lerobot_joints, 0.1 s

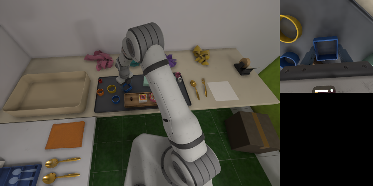R joints -38 51 94 0 35 -15, 514 358 828, 0 0 -100, 80 -61 0, 60. Torso joints 540. Camera -6 163 1559, 55 10 -83, 18 -98 0
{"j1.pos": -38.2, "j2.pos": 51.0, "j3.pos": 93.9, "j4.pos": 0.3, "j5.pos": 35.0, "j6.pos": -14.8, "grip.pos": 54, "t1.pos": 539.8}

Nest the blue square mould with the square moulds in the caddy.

{"j1.pos": -38.0, "j2.pos": 49.4, "j3.pos": 94.9, "j4.pos": 0.3, "j5.pos": 35.7, "j6.pos": -14.5, "grip.pos": 45, "t1.pos": 539.9}
